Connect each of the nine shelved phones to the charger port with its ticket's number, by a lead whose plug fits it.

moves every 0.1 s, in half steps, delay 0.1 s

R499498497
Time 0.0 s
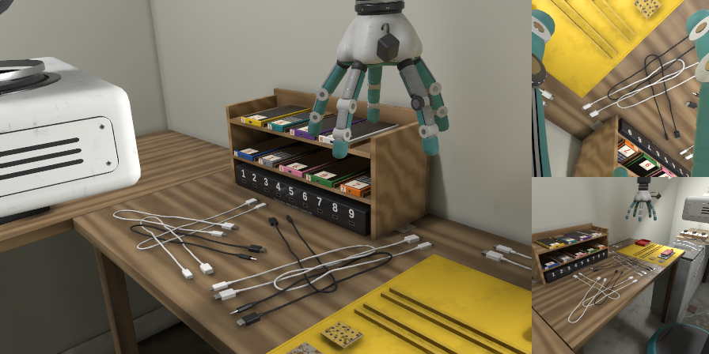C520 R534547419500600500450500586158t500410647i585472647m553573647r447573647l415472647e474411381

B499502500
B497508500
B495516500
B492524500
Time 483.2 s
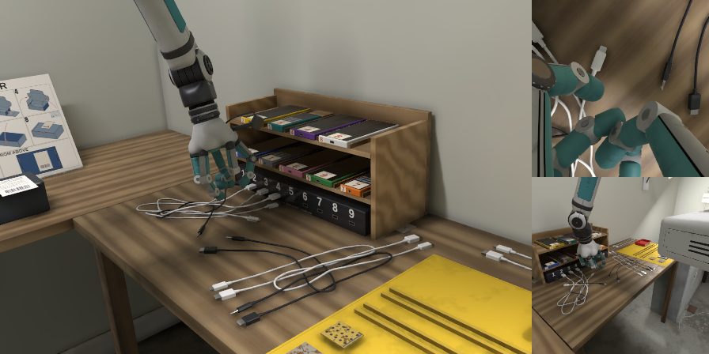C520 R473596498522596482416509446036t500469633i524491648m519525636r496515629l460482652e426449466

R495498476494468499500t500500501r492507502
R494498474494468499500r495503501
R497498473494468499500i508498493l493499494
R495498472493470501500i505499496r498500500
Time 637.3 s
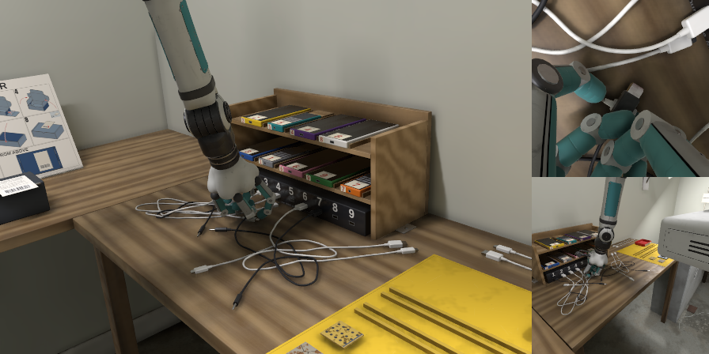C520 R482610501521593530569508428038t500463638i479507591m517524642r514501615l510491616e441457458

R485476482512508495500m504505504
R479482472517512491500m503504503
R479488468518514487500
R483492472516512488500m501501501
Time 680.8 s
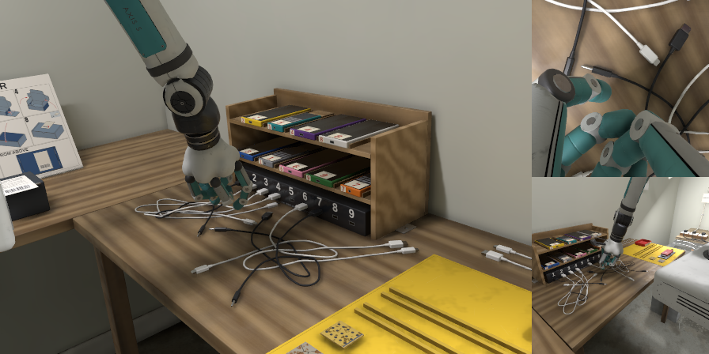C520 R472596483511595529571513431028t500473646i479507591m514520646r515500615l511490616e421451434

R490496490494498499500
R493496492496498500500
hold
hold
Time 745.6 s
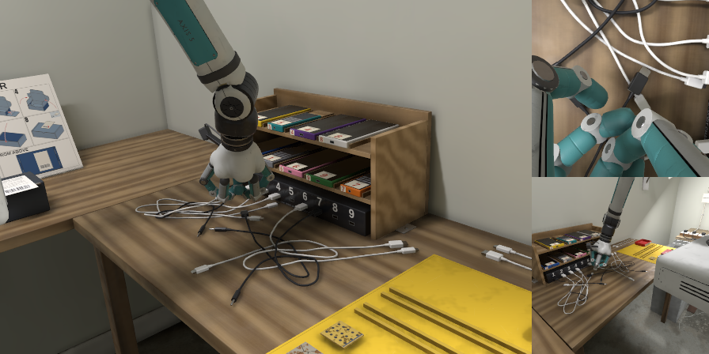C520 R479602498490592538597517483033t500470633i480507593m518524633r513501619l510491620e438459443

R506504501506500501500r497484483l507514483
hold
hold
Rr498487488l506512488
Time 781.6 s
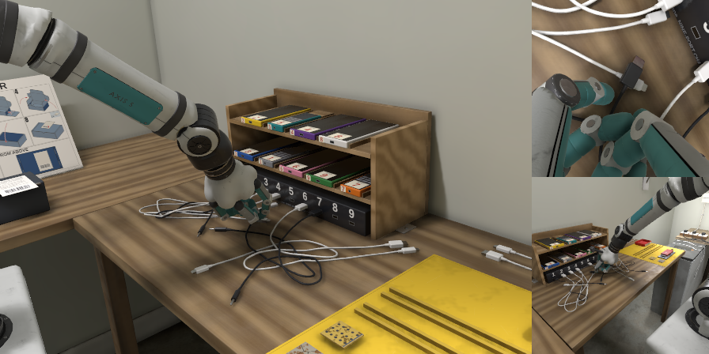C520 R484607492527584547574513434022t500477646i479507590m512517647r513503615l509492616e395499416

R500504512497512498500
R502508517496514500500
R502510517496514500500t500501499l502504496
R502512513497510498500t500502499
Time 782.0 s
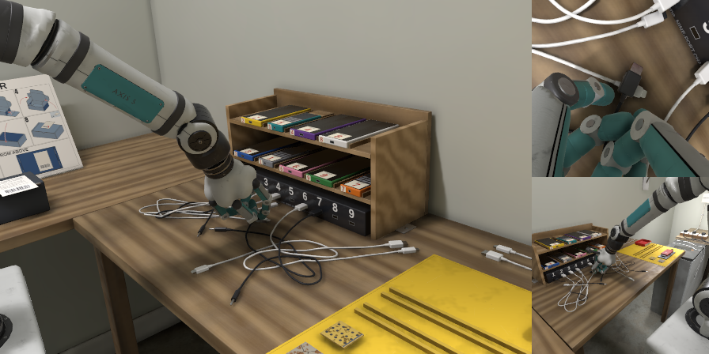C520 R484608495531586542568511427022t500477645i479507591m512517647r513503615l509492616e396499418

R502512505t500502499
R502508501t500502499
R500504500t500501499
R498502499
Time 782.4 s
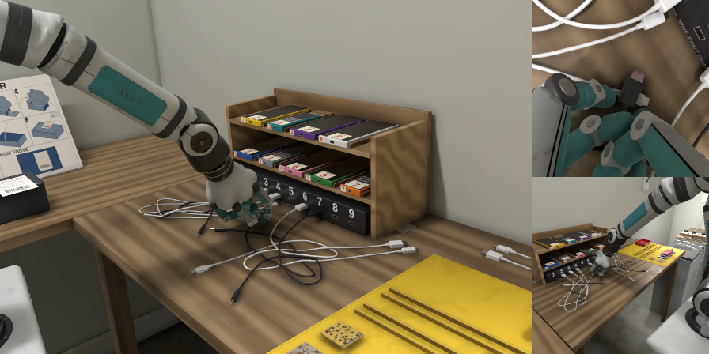C520 R485611496533586540566510425020t500480644i479507591m512517647r513503615l509492616e398499420

R499500497t500501499
Rr499496496
hold
Rt500502502m499498500
hold
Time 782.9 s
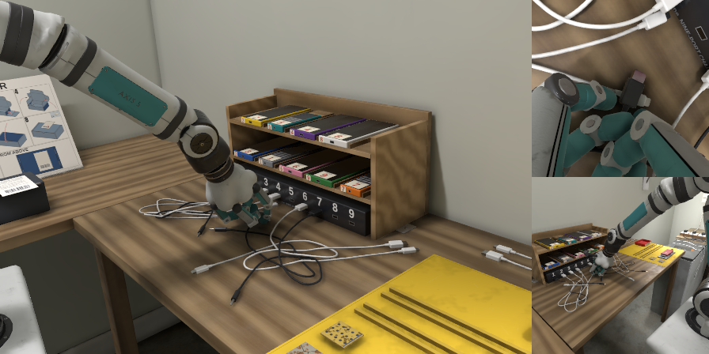C520 R485611496533586540566510425019t500481643i479507591m512517647r513503615l509492616e398500420

Rm499498500
Rt500502501m499498500
Rt500502501m499498500
Rt500502501m499498500
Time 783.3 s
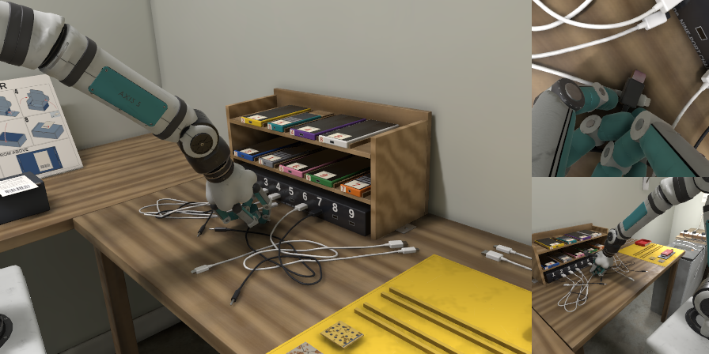C520 R485611496533586540566510425016t500483645i479507590m510514647r513503615l509492616e398500420

Rt500502501m499498500
Rt500502501m498498500
Rt500504500
Rt500505499m498498500
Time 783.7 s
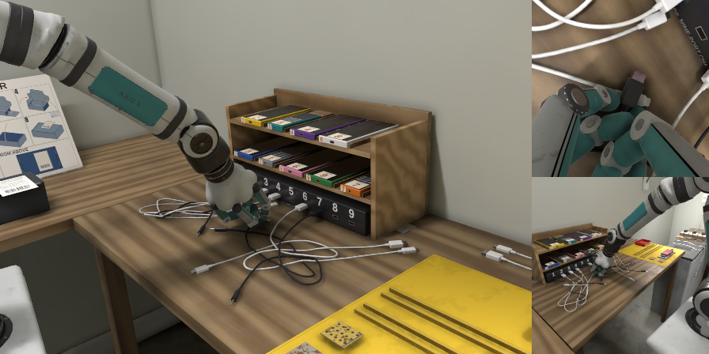C520 R485611496533586540566510425013t500485647i479507591m509512647r513503615l509492616e398500420

Rt500506498
Rt500507497m499498499
Rt500507497m498497499
hold
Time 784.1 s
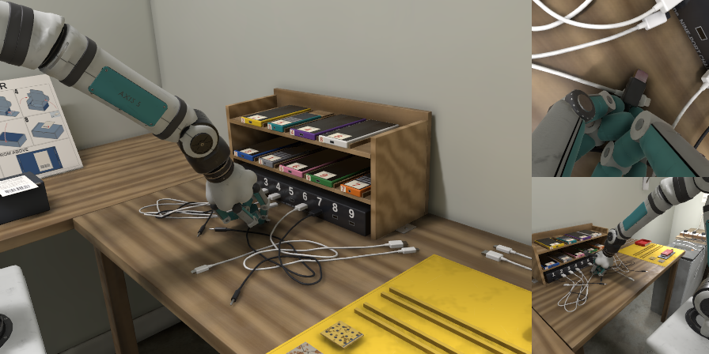C520 R485611496533586540566510425006t500493644i479507590m507510647r513503615l509492616e398500420

Rt500506496
R499496497t500507496m499497499
R499494497t500508496
R499488497t500508496
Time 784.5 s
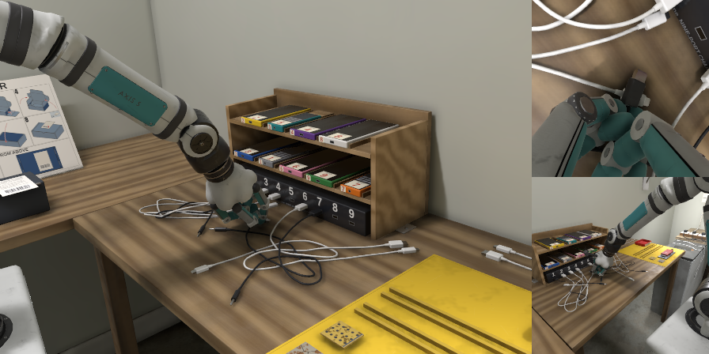C520 R485611496533586540566510425005t500495643i479507590m507511648r513504615l509492616e398500420

R499484497t500507496
R499488497t500506496l502504496
hold
hold
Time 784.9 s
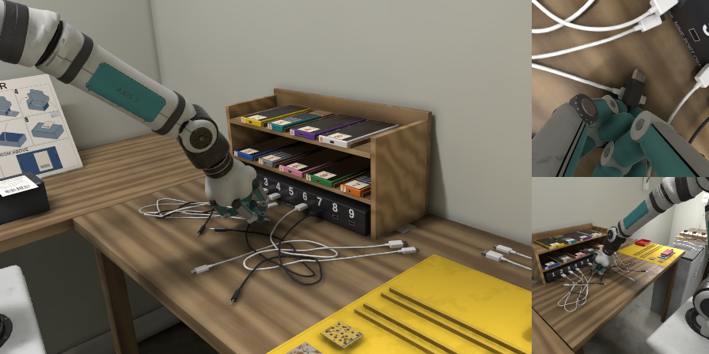C520 R485609496533586540566510425005t500496644i479507590m507511648r513504615l509493616e397499419

hold
R500496500
Re493512496
Re489522491
Re485526489
Re485528489
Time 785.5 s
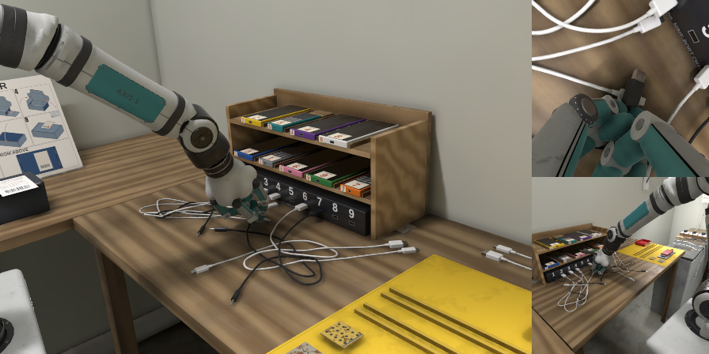C520 R485609497533586540566510425005t500496644i479507590m507511648r513504615l509493616e396502418

R499496497e484532489
R499496497e484534489
Re485534489
Re487532490
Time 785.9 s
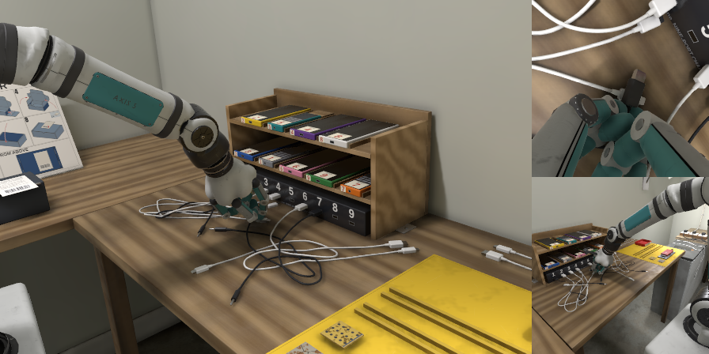C520 R485609496533586540566510425005t500496644i479507590m507511648r513504615l509493616e392509416

R499498497e490528492
R499500497e494520494
Re497512498
hold
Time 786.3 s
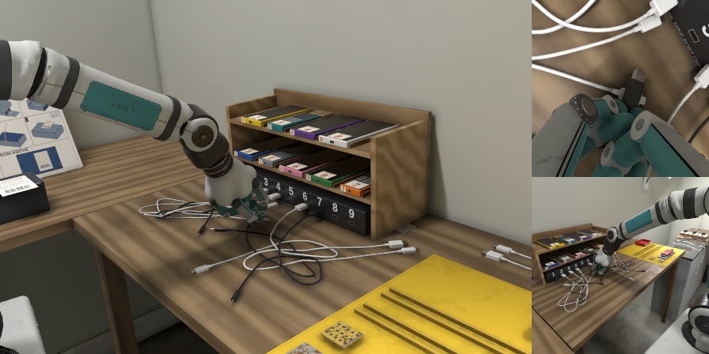C520 R485609496533586540566510425005t500496644i479507590m507511648r513504615l509493616e390515414

hold
hold
R503500502499506497500
R507500508498514495500
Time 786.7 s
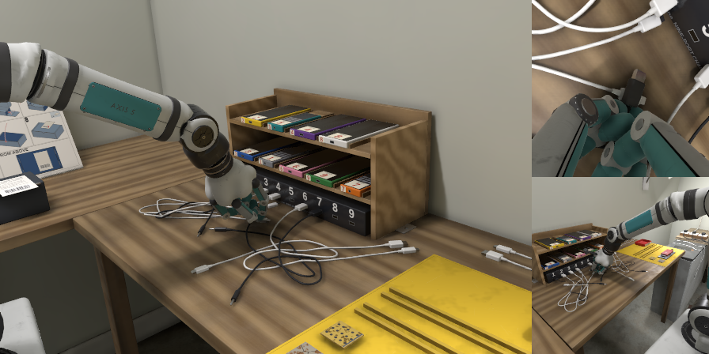C520 R485609496533586539565509425005t500496644i479507590m507511648r513504615l509493616e390515414

R512500516498520492500
R515500518497524489500
R516500520496524486500
R515500522496526486500
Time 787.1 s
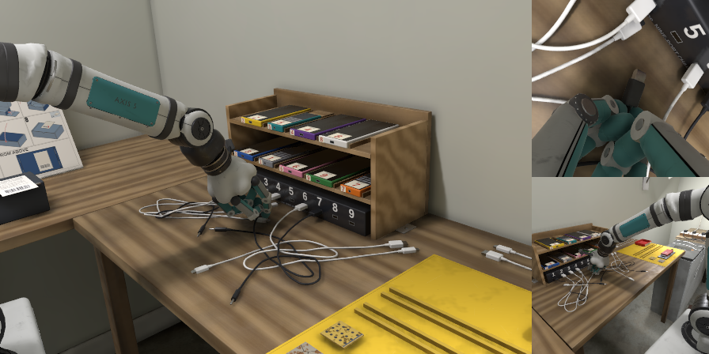C520 R489609501546583530551502414005t500496644i479507590m507511648r513504615l509493616e392516418

R515500522495526488500
R516500520493526487500
R518498521493526487500
R518498521495524488500
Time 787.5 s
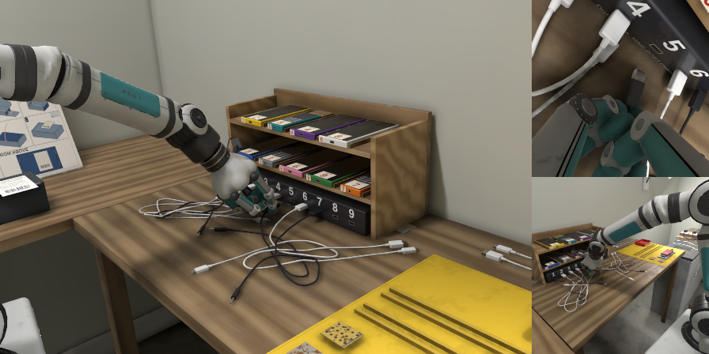C520 R492609506558580516533494406005t500496644i479507590m507511648r513504615l509493616e396517425

R514498517496520491500
R509498509495516493500
R503498504
R500498500
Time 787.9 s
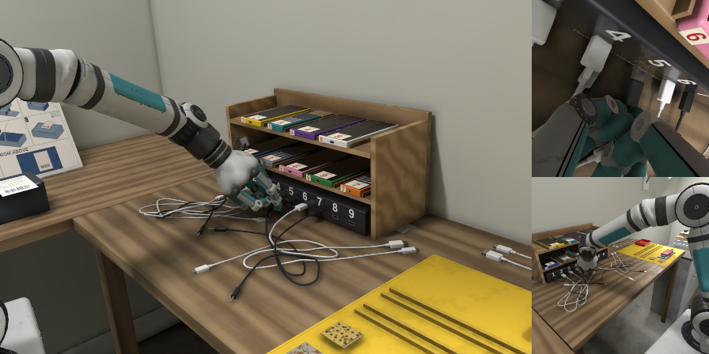C520 R495609508564577506522489403005t500496644i479507590m507511648r513504615l509493616e398519430

hold
hold
R502500501494504499500
R503502504490510497500
R503502504489512496500
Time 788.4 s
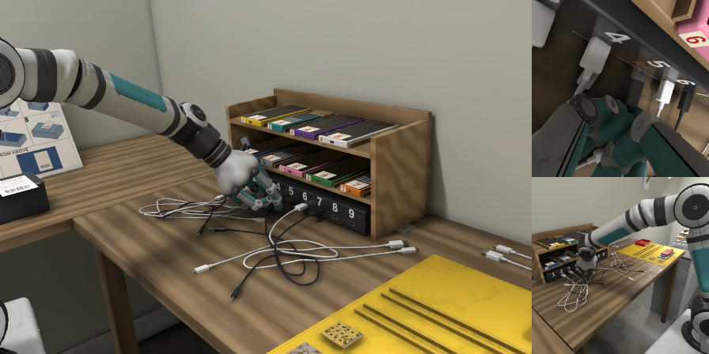C520 R495609508564577504521488403005t500496644i479507590m507511648r513504615l509493616e399520431

R501500503488510498500
R502498501492506498500
hold
hold
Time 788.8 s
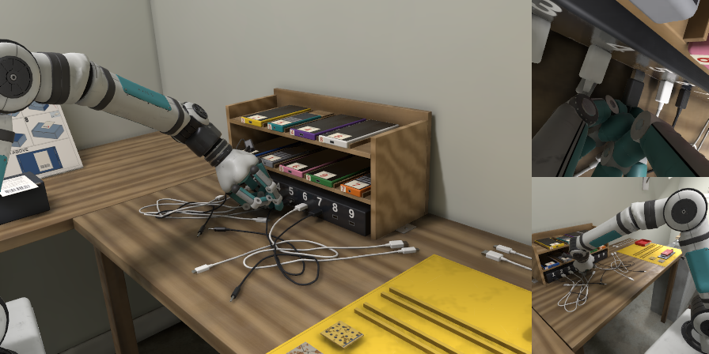C520 R496610509566575493514479403005t500496644i479507590m507511648r513504615l509493616e401522437

hold
R499498497497500498500
R500500496496500495500
R501500498
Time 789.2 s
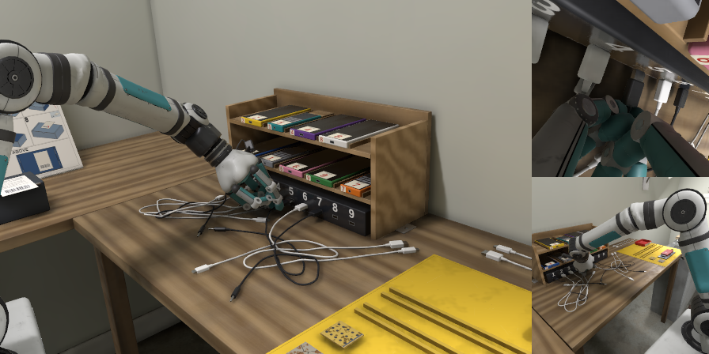C520 R496610509566574492513478403005t500496644i479507590m507511648r513504615l509493616e401522437

R502498501
R503498502
R504498500
hold
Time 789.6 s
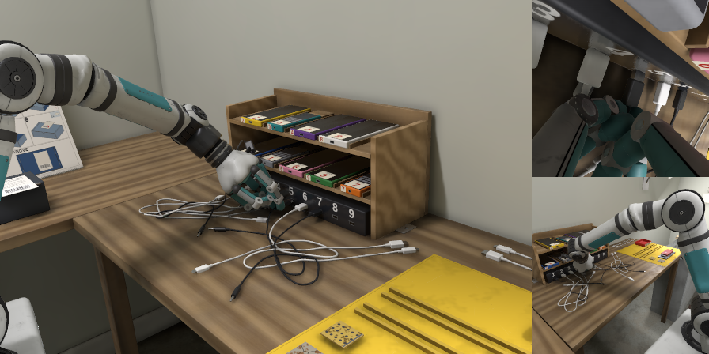C520 R497610509567574492513477404005t500496643i479507590m507511648r513504615l509493616e402523438

R503496502
Rt500500499
R504496505500500500500
R504496505t500499500
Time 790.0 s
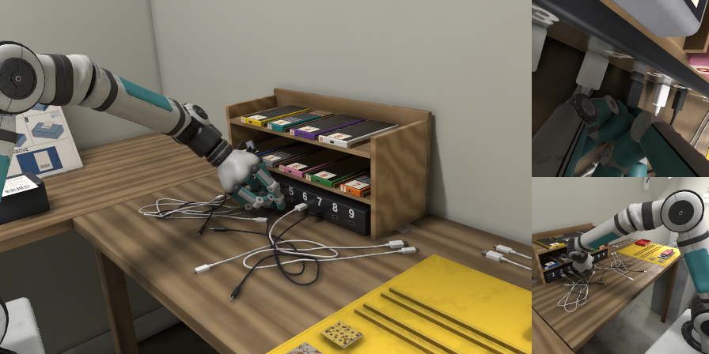C520 R497610510567574491513477404005t500496643i479507590m507511648r513504615l509493616e402523438

R504494505t500501499
R507494504t500502498
R508494502t500503498
R509496500
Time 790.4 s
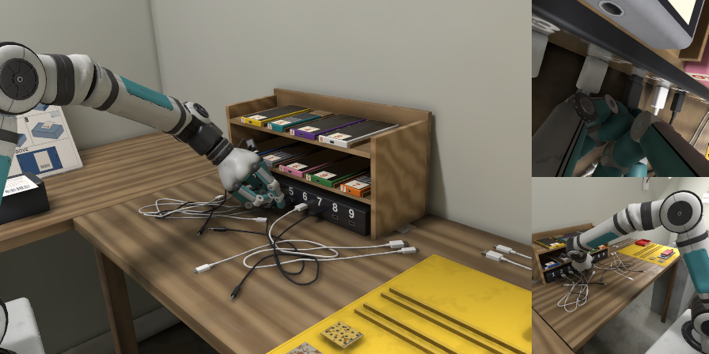C520 R497609511567574491513477404004t500497641i479507590m506512648r513504615l509493616e402523439

R507500499
Rt500499500
Rt500496501
hold
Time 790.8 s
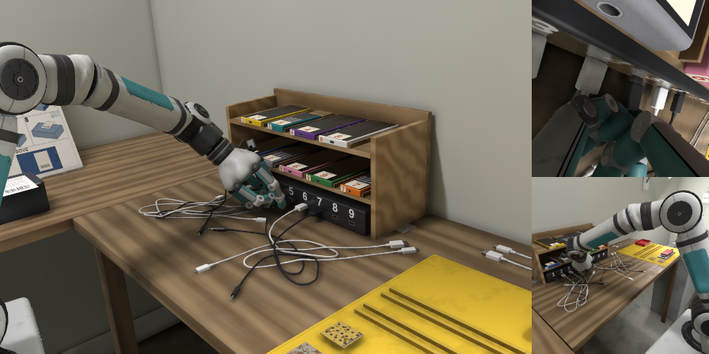C520 R497610511567574491513477404004t500498640i479507590m507513648r513504615l509493616e402523439

hold
R503498499503500502500t500497501
R500496496507500504500t500498500
R498496495510500508500
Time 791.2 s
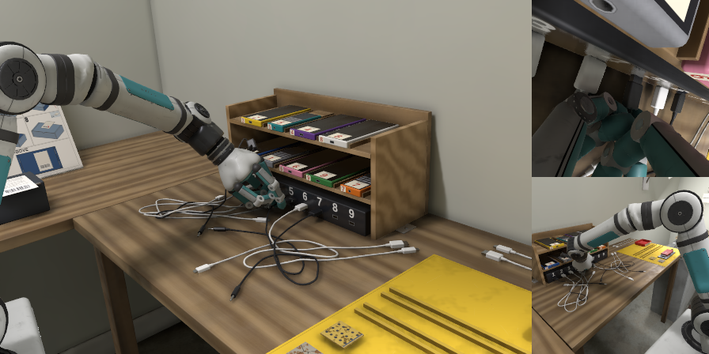C520 R497610510566575492513478403004t500496640i479507590m506511648r513504615l509493616e402523438

R498498495508500507500
R500498496500500500500t500508496
R500498496490500492500
R500500500486500488500t500507496
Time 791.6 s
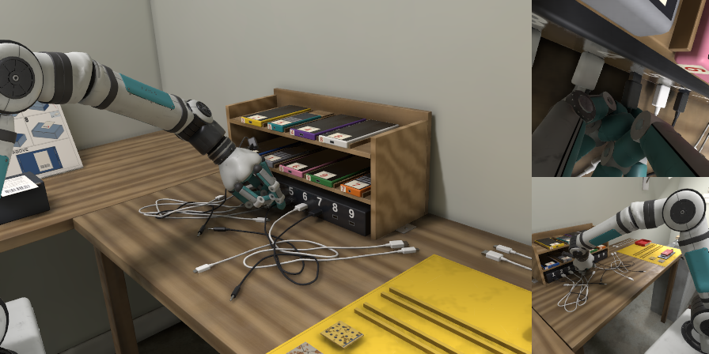C520 R497609510565576494513481403003t500497639i479507590m506511648r513504615l509493616e402522437

R501502503484500487500t500507495
R500502504489500491500
R498500503496500495500
R500496500505500503500t500500501
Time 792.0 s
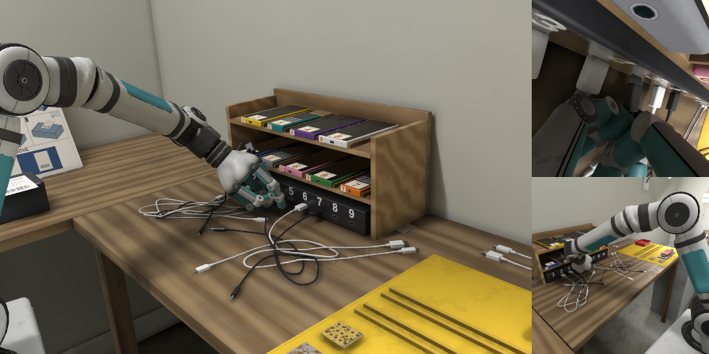C520 R497610510571570487511471405002t500500638i479507590m506512648r513504615l509493616e402524441

R503492499513500510500t500501500r499496496
R504492497517500514500
R505494496517500514500l502504496
R505498496511500509500
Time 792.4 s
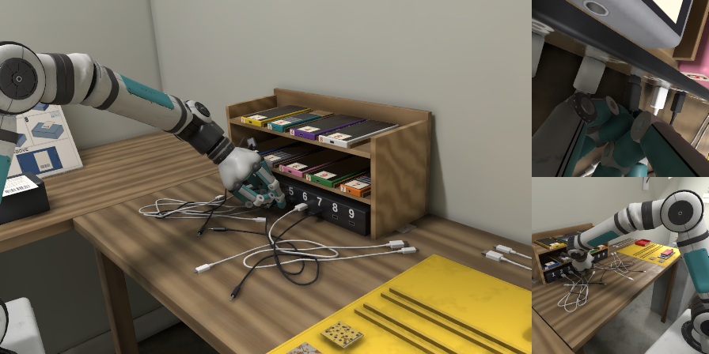C520 R497609510564577495513482403003t500499639i479507590m507512648r513505615l509493616e402522437

R505502496
R502504501494500494500
R500502504486500488500
R500500504484500487500
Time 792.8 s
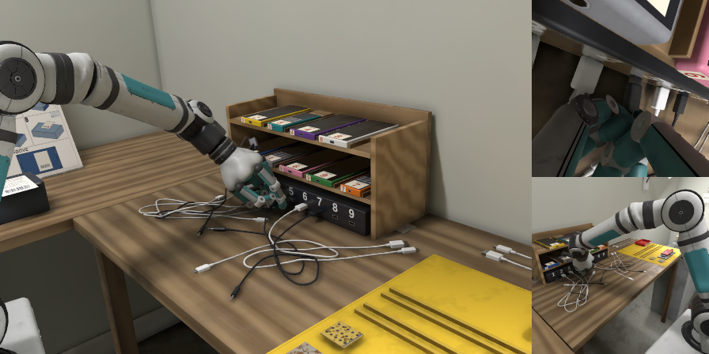C520 R497610510565575493513480403003t500500638i479507590m506512648r513505615l509493616e402523437

R501498503487500490500
R503496502496500495500t500498500
R504494500503500502500t500496501
R505494498507498504500
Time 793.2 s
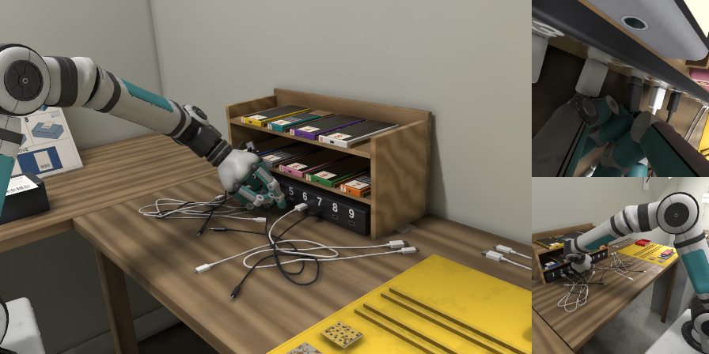C520 R497610511569571488511473405003t500499638i479507590m506513648r513505615l509493616e403524441

R504498500509498505500t500497501
Rt500499500
Rt500501499
hold
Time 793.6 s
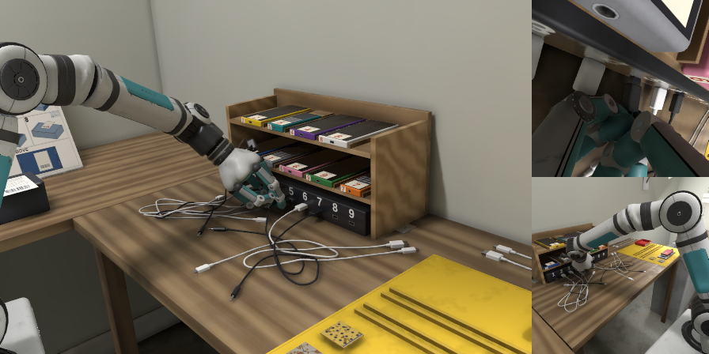C520 R498610511567573491513477404003t500498637i479507590m505512648r513505615l509493616e402523439

hold
R503498499
R499498497501500498500
R498498499501500494500
R498498499502500492500t500501502
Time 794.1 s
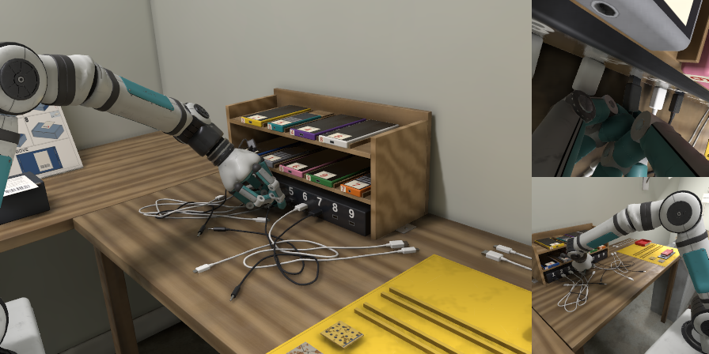C520 R497610510568573491512476404003t500498637i479507590m505512648r513505615l509493616e402523439

R498496499501500494500m501497499
Rt500501502
R501498498497500496500t500502501
R503498499t500503501
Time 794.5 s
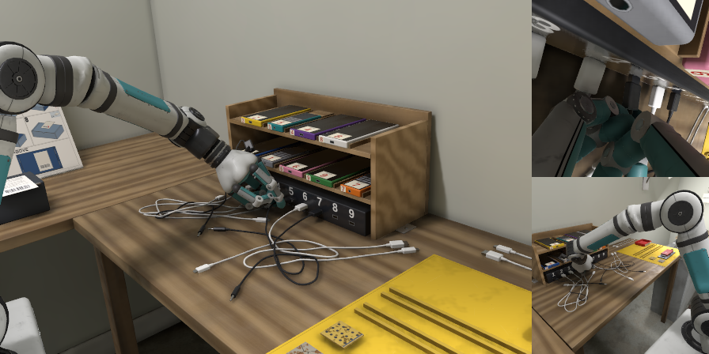C520 R497609511571570491511476404003t500499639i479507590m506512648r513505615l509494616e402523439

R502498501t500504497
Rt500499500l502504496
Rt500496501
R503498499
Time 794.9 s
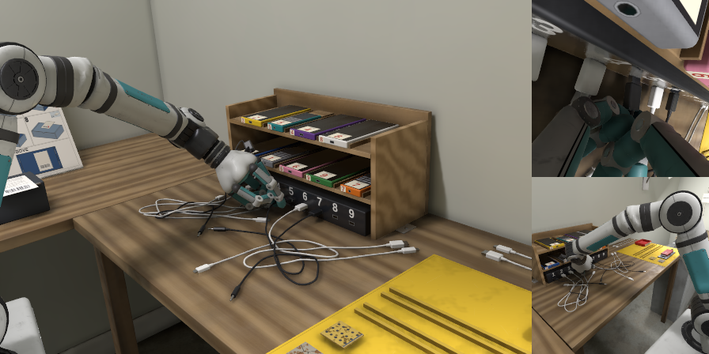C520 R497609511572569490511475404003t500500639i479507590m506513648r512505615l508494616e402523439

hold
R504498500t500500499
R505498498t500499500
R505498498
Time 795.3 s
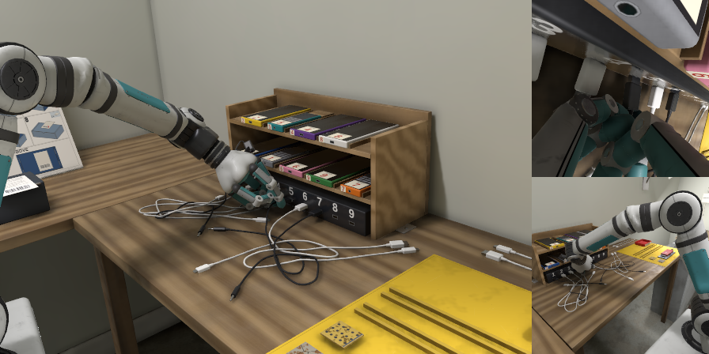C520 R497609511572569490511475404003t500499639i479507590m506513648r512505615l508494616e402523440

R504498500
R503498502t500499500
hold
R503498502
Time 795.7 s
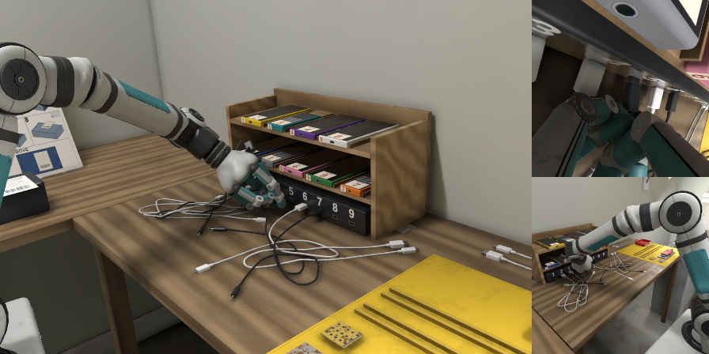C520 R497609511572569490511475404003t500499638i479507590m505513648r512505615l508494616e402523440

hold
hold
hold
R503498499
R501500498
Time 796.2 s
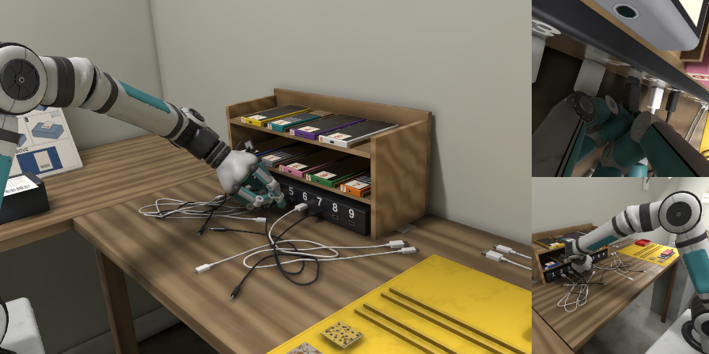C520 R497609511572569490510475404003t500499637i479507590m505512647r513505615l509494616e402523440

R501500498503498499500
R501502498
R501502498504500500500t500502501
R501504498t500504498
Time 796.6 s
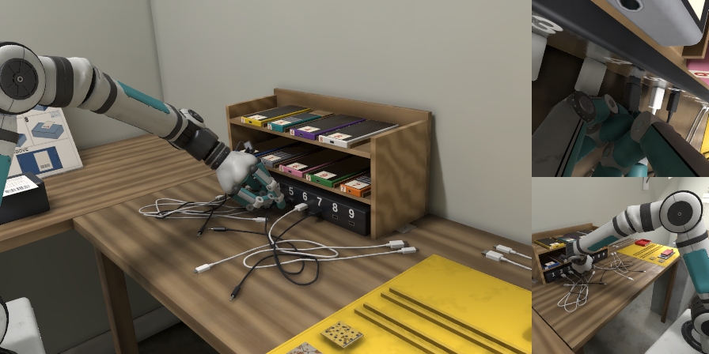C520 R497610511572569491511476404003t500499638i479507590m505512647r512505615l508494616e402523439

Rt500506496
R503502499502500501500t500503498
R502502501t500502499
R502502501t500499500
